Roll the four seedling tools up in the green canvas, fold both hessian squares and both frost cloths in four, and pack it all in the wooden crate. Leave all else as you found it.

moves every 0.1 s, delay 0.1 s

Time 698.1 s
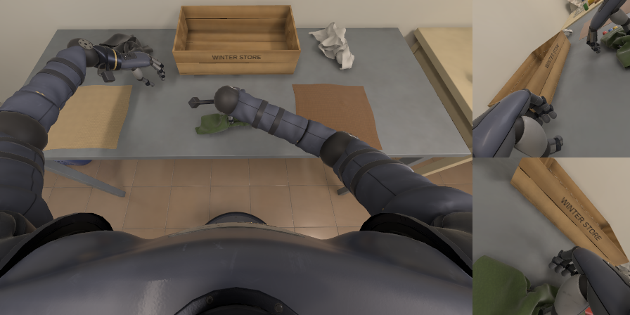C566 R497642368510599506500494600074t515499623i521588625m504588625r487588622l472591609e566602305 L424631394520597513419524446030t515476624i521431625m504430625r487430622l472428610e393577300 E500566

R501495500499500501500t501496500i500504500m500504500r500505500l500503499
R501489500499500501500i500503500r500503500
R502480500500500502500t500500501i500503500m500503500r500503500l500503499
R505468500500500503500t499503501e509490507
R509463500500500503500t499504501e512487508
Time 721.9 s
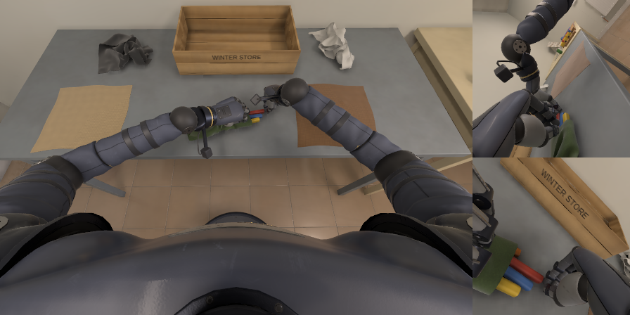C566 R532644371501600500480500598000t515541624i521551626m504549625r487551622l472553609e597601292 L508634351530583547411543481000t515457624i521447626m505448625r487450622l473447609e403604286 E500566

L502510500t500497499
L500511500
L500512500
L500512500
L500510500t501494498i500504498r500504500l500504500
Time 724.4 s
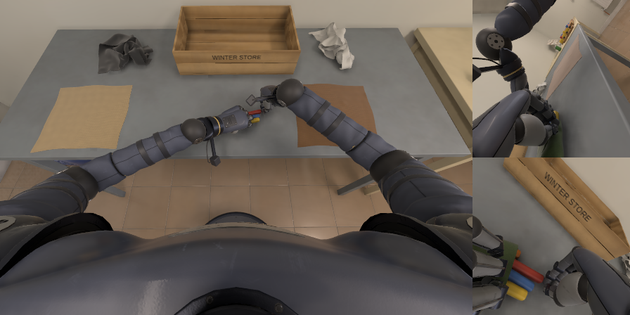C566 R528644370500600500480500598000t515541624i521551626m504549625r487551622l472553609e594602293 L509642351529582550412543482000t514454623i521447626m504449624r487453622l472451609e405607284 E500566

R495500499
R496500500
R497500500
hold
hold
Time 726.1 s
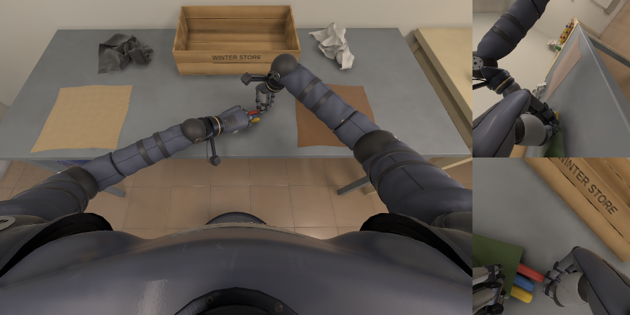C566 R525644369502594465478535591000t515541624i521551626m504549625r487551622l472553609e583596305 L509642351529582550412543481000t514454623i521447626m504449624r487453622l472451609e405607283 E500566

R497499500498500500500
R497500499
R496500499
R495501499
R494500499
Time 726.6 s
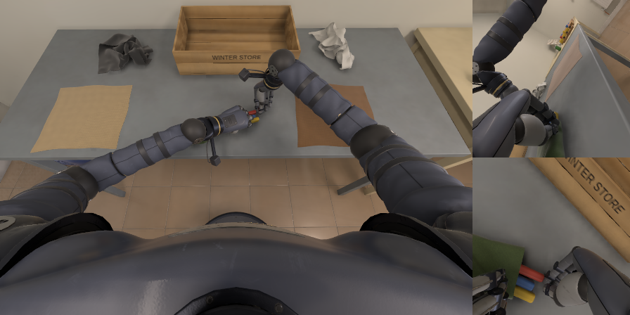C566 R523643369502592462478538590000t515541624i521551626m504549625r487551622l473553609e582596306 L509642351529582550412543481000t514454623i521447626m504449624r487453622l472451609e405607284 E500566

R493500498
R492500497
R493501497
R493500498
R494500498
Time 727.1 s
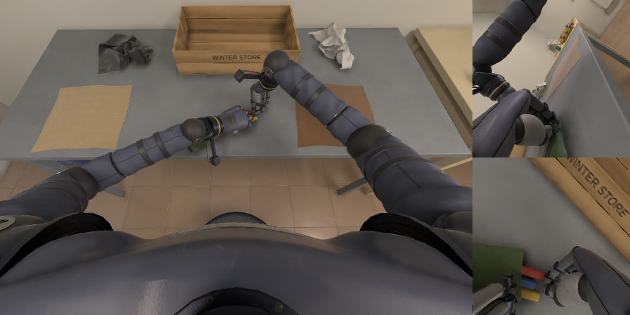C566 R520643368502592462478538590000t515541624i521551626m504549625r487551622l473553609e580596307 L509642351529582550411543481000t514454623i521446626m504450624r487453622l472451609e405607283 E500566

R497500499
R499500499
hold
hold
hold
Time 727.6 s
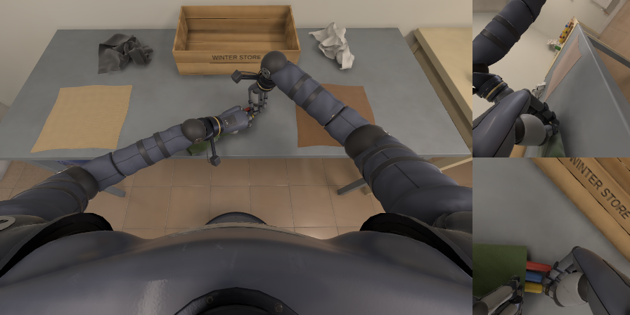C566 R518643367502592462478538590000t515541624i521551626m504549625r487551622l473553609e579596307 L509643351529582549411542481000t515454624i521446626m504449625r487453622l472451609e405607284 E500566

hold
L497491497
R500500500 L495481495
L491476494
L486475495
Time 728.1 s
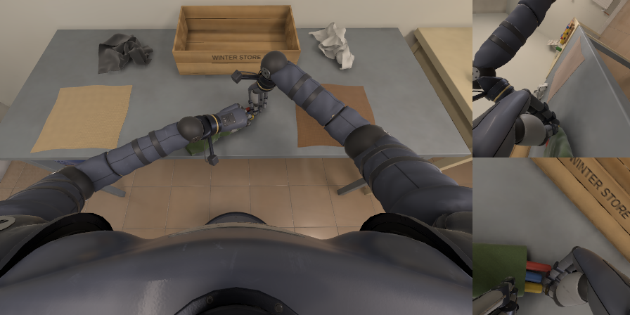C566 R518643367502592462478538590000t515541624i521551626m504549625r487551622l473553609e579596307 L508637349529582549411542481000t515454624i521446626m504449625r487453622l472451609e403606283 E500566

L480480497498500501500t501495498i500506498m500500499r500497500l500498500
L476484499496499502500t501503500i500501499m500497500r500493500l500494501
L472487501494498503500t500510501i500495500m500493501r500486501l501493500
L468489502492497503500t500507501i500497500m500495501r500492500l500494500
L464491503489496504500t500511501i500492500m500492501r500491499l500494499
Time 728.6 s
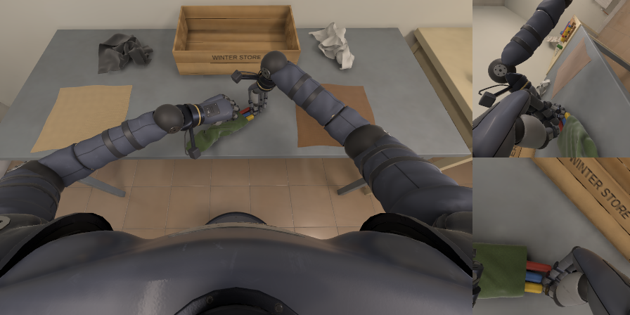C566 R518643367502592462478538590000t515541624i521551626m504549625r487551622l473553609e579596307 L492627348524587543410537475004t515462624i521443626m504443625r487442622l473444609e390594283 E500566

L463491504488495505500t500504500i500497500m500497500r500498499l499494500
L463492506488495505500t500509500i500492500m500492500r500492500l500492500
L464493506489496505500t500503500i500498500m500497500r500498500
L466492507489496506500t500508500i500492500m500492500r500492500l500490500
L469492508489496506500t500503500i500497500m500497500r500498500l500496500
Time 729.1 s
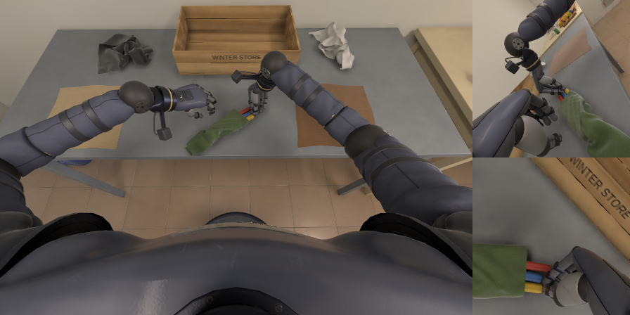C566 R518643367502592462478538590000t515541624i521551626m504549625r487551622l473553609e579596307 L472623351512596524410521461021t515471625i521435625m504435625r487435621l473433609e381580283 E500566

L471492509490497505500t500508500i500492500m500492500r500492500l500492500
L473492511491497506500t500503500i500498500m500498500r500498500l500498500
L474493513491497507500t500508500i500493500m500493500r500492500l500493500
L475493515491497506500t500503500i500498500m500498500r500497500l500497500
L478494516491497506500t500507500i500493500m500493500r500493500l500493500
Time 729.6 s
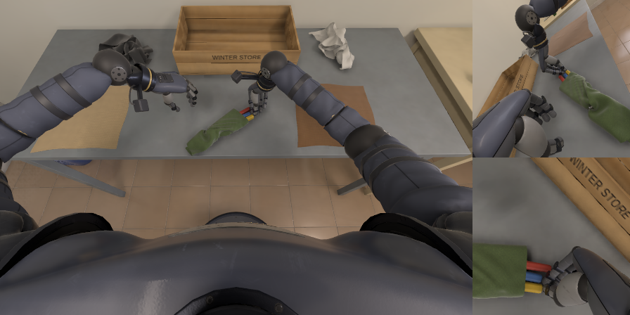C566 R518643368502592462478538590000t515541624i521551626m504549625r487551622l473553609e579596307 L457619356501600508411505454037t515479625i521427626m504427625r487426622l472425609e379574285 E500566

L481495515492497506500t500502500i500497500m500497500r500498500l500498500
L485496512494498505500t500505500i500495500m500495500r500496500l500496500
L490497508496499504500l500497500
L495499504
hold
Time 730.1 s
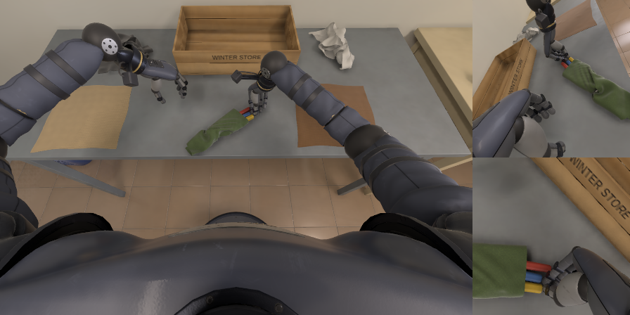C566 R518643367502592462478538590000t515541624i521551626m504549625r487551622l473553609e579596307 L448617361493600496413492451049t514485625i521421626m504421625r487421622l472419609e382571291 E500566

hold
hold
R501500500 L503502495500499500500t501498500r500502500l500502500
R502499500 L508505491500497499500t501494500i500503500m500502500r500506500l500506500
R503498501 L511509487501496499500t500496500i500504500m500504500r500503500l500503500
R504497501 L514511485501496499500t500495500i500505500m500505500r500505500l500505500
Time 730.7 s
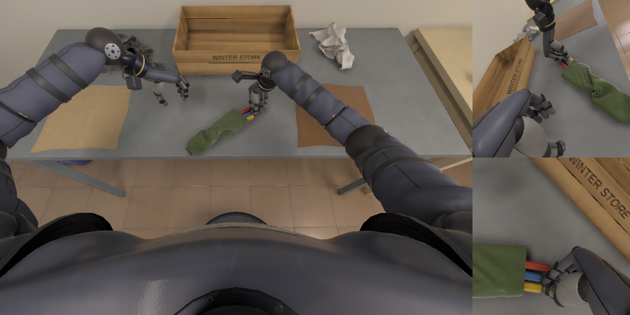C566 R519643368502592462478538590000t515541624i521551626m504549625r487551622l473553609e580596307 L451620358494600496415493447044t515482625i521423626m504423625r487425622l472422609e381572289 E500566

R503497501 L515512484501495498500t500495500i500506500m500505500r500505500l500505500
R502496501 L515512485501495498500i500506500m500509500r500505500l500505500
R501495501 L514512486501496498500t500495500i500506500m500505500r500505500l500505500
R500495502500499499500 L513512486501496498500t500492500i500506500m500506500r500505500l500505500
R498494502501496499500 L513511487501495499500t500495500i500506500m500505500r500505500l500505500
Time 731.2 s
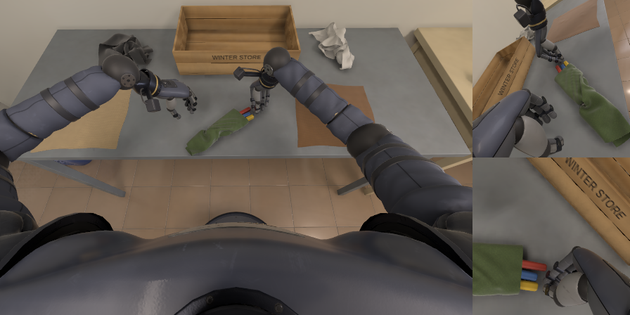C566 R520641369502592462478538590000t515541624i521551626m504549625r487551622l473553609e580595307 L459626350497600498420496440027t515474625i521433626m504432626r487433622l472430609e381576286 E500566

R496493502501492499500 L513510488501495499500t500495500i500506500m500505500r500505500l500505500
R494493502501488498500 L512509489501496499500t500495500i500506500m500506500r500505500l500505500
R491493502501485498500 L510507491501497499500t500495500i500506500m500506500r500505500l500505500
R489493502501483498500 L509507492501497499500t500495500i500506500m500506500r500505500l501505500
R489494501501484498500 L508508493501497499500t500495500i500506500m500506500r500505500l501505500e501503499
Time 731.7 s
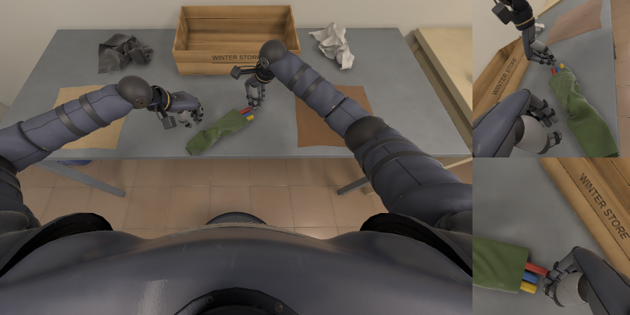C566 R517637370513593465461537584000t515541624i521551626m504549625r487551622l473553609e578593310 L465631345499600499424499434011t515467625i521441626m504441626r487440622l472437609e381580284 E500566

R487496500501487498500 L508512493500498499500t500494500i500507500m500506500r500505500l500505500
R485498499501490498500 L507515494t500494499i500506499m500506499r500505500l500505500
R488504498500494499500 L504519495500499500500t500494499r500505500l500505500
R492510498 L502519498t500495499i499504499l500504500
R496510499 L501515499t500492497i499505498m500501499
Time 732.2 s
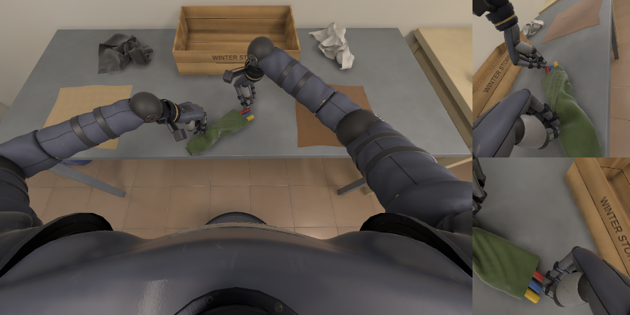C566 R510638369522593469446538575000t515541624i521551626m504549625r487551622l473553609e572591313 L469640342500600500427500432000t515459624i521448626m504449625r487448622l472446609e383584283 E500566

R499506500 L501509500t500494498i499506498r500505500l500505500
R500503500 L500505500t501490496i499507497m500502499
Lt502489496i499507497
R500501500
Li500507498
